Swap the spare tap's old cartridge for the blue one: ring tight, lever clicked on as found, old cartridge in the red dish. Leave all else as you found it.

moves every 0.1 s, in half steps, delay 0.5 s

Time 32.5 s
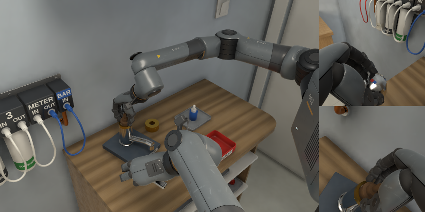C537 R473667447500600500426499567030t517523624i525569625m506570625r485568621e563611485 L488651377477581554592500539032t517478623i526428625m506431624r486457557e551610277

R501500503m500484494
hold
hold
hold
hold
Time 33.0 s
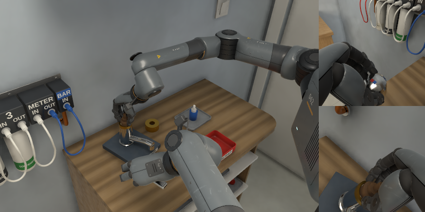C537 R473667447500600500426499567025t516527623i525568624m506570624r486564621e563611485 L488651377477581554592500539032t517478623i526428625m506431624r486457557e551610277

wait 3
R501496503
R501492503
R501484503
R501472503
R499460502
R502452501
R511442499499502502500
R522442497500504500500
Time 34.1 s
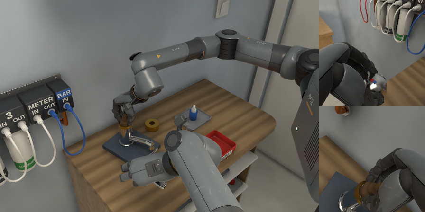C537 R473667447500600500426500567025t516527623i525568624m506570624r486562621e563611485 L488651377477581554592500539032t517478623i526428625m506431624r486457557e551610277

R550460496502510501500
R575486492500516500500
R590506491501522498500
R602518493501526498500
R606526492501526498500e525516526
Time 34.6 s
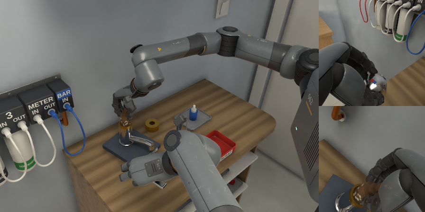C537 R473661447500600500426500567025t516527623i525568624m506570625r486562621e564607486 L488651377477581554592500539032t517478623i526428625m506431624r486457557e551610277

R606530492501526498500e522520522
R606534492501526498500e519506517
R606536492499526497500t508542480m500482493e519478513
R607534490499526497500e514464509
R609532491501526496500e504464499
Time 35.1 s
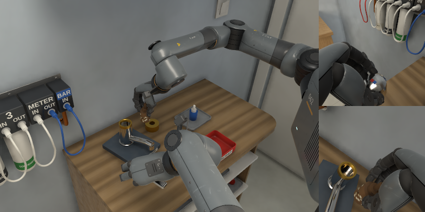C537 R494655445499600500438499579025t515527623i525568624m506570625r486562621e570604492 L488651377477581554592500539032t517478623i526428625m506431624r486457557e551610277

R606532492501526496500e499466496
R604532492499526497500e498468493
R599532494499524497500e494470487
R593528494501522498500e487472483
R572520495501518498500e485476482
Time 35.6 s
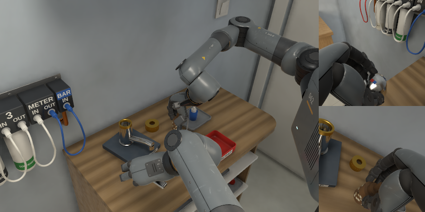C537 R522664443499600500459500591025t515527623i525568624m506570625r486562621e576602497 L488651377477581554592500539032t517478623i526428625m506431624r486457557e551610277

R547514497499512497500e489482483
R524508498499506497500e493490489
Rt509542480e498498495
hold
hold
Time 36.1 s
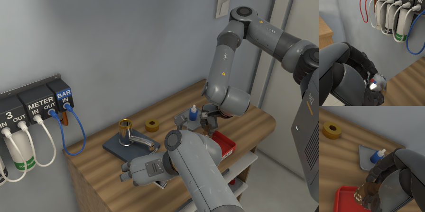C537 R547671441499600500478500598025t515527623i525568624m506570625r486562621e575594495 L488651377477581554592500539032t517478623i526428625m506431624r486457557e551610277

R500512500
R500526500
R500540500
R500550500
R502546501
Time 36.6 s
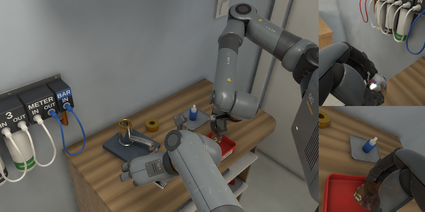C537 R555674440500600500485500599025t517527623i525568624m506570625r486562621e573591493 L488651377477581554592500539032t517478623i526428625m506431624r486457557e551610277

R501534498
R501522498
R500512500
hold
hold
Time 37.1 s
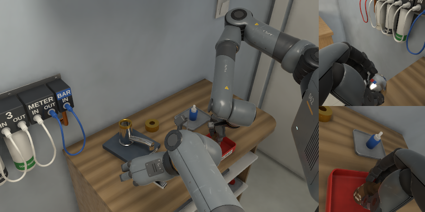C537 R555681440500600500485500599025t517527623i525568624m506569625r486562621e571596492 L488651377477581554592500539032t517478623i526428625m506431624r486457557e551610277

hold
R500508500t505533487i498478493m500487495
Rt502512497i499492498m500495499
Rt500499500i500501500m500501500r500501500
R500506500500502500500t500499500i500501500m500501500r500502500
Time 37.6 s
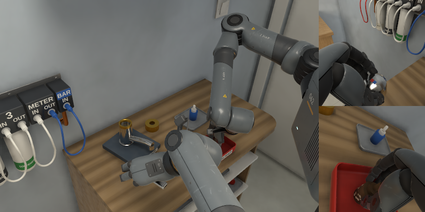C537 R555687440500600500485500599025t517527623i525568624m506569624r486562621e569599491 L488651377477581554592500539032t517478623i526428625m506431624r486457557e551610277

Rt500499500i500501500m500502500r500503500
R500502500498498499500t500499500i500502500m500502500r500503500
R501492498t500494500i501505500m500505500r499507500
R502478501500500500500t500488500i501511500m500511500r499512500
R501462503t500491500i501508500m500508500r499512500 Lt507456481i498527490m500522489
R500450506500498500500i500503500m500502500r499508500
R493446521500490500500i500499500
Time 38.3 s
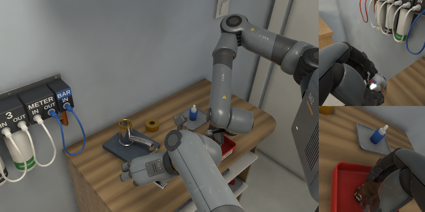C537 R555688440500600501486499599030t517524623i526570625m506571624r486564621e568600490 L488651377477581554592500539032t517478623i526428625m506431624r486457557e551610277

R489450538500482500500t500500501
R481458561500474500500
R475466578500464500500t500501500
R472472588500460500500
R471476591500458500500
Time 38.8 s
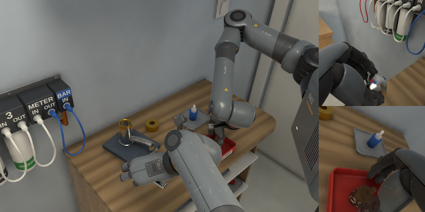C537 R555682440500600500485500599050t517514623i527580625m506581624r485577621e572595492 L488651377477581554592500539032t517478623i526428625m506431624r486457557e551610277

R468488593499456502500
R471504591499458502500
R470518587501460503500
R473526578501464503500
R480522559500474500500
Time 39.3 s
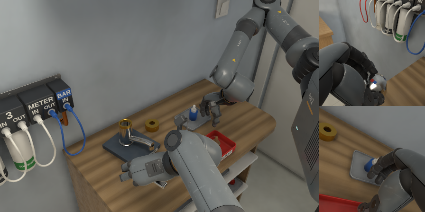C537 R550671455500600500462500593048t517514624i526579625m506579625r485579621e600585505 L488651377477581554592500539032t517478623i526428625m506431624r486457557e551610277

R487516538500482500500
R494508517
hold
R500500500
hold
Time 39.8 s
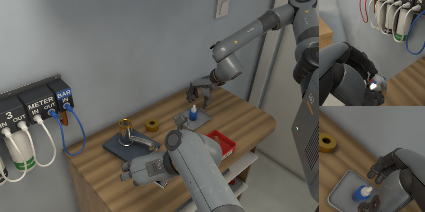C537 R542671482500600500427500569048t517515623i526579625m506579625r485579621e630586506 L488651377477581554592500539032t517478623i526428625m506431624r486457557e551610277

R502502501t500503500i500497500m500497500r500497500
R502508501t500505500m500499500
R502516501t501516498i499491499m500496499r500498500
R502526501t500503500i500498500m500499500
R501536503t500496500i500501500m500499500
R501542503
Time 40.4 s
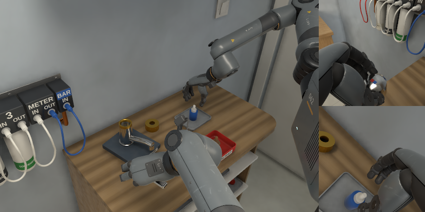C537 R540674487500600500422500563048t517515623i526579625m506579625r485579621e632586506 L488651377477581554592500539032t517478623i526428625m506431624r486457557e551610277

R502540501i500502500
R500532500
R500526500
R501518498
R502510501
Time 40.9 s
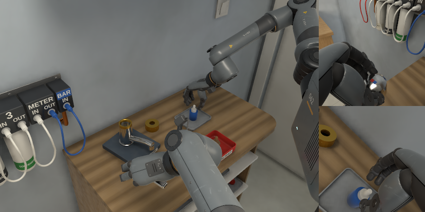C537 R540681488500600500422500563039t517520623i526575625m506576624r485576621e629586507 L488651377477581554592500539032t517478623i526428625m506431624r486457557e551610277

hold
hold
hold
R501496498
R501492498
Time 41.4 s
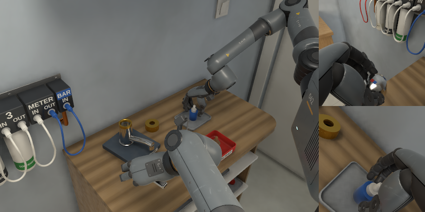C537 R540688488500600500422500563042t517517623i526576625m506576624r485576621e624588508 L488651377477581554592500539032t517478623i526428625m506431624r486457557e551610277

hold
hold
hold
Rt500502500i500498500m500498500r500497500
Rt500504500i500496500m500496500r500495500
Rt500504500i500495500m500496500
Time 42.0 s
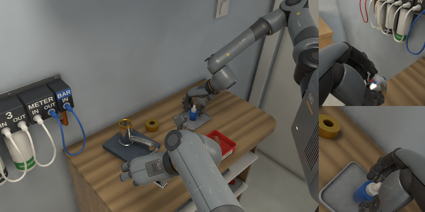C537 R540687488500600500422500563042t517517623i526576625m506576624r485576621e624588508 L488651377477581554592500539032t517478623i526428625m506431624r486457557e551610277

Rt500504500i500496500m500496500r500495500
Rt500503500i500496500m500496500r500495500
Rt500503500i500496500m500496500r500495500
Rt500503500i500495500m500496500r500495500
Rt500498500i500501500m500498500r500495500
Rt501516497i499492498m500496499r500498500
Rt503534488i499482494m500492497
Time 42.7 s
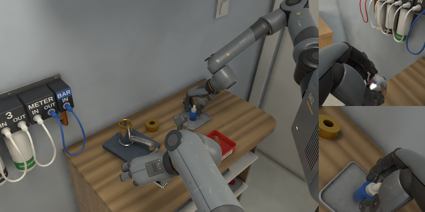C537 R540687488500600500422500563033t517521623i526571625m506572624r485571621e624588508 L488651377477581554592500539032t517478623i526428625m506431624r486457557e551610277

Rt505545479i498474490m500487495
R500496500
R500492500t507543480i498472489m500483494r500498500
R499480497t508542480m500482493
R492466493
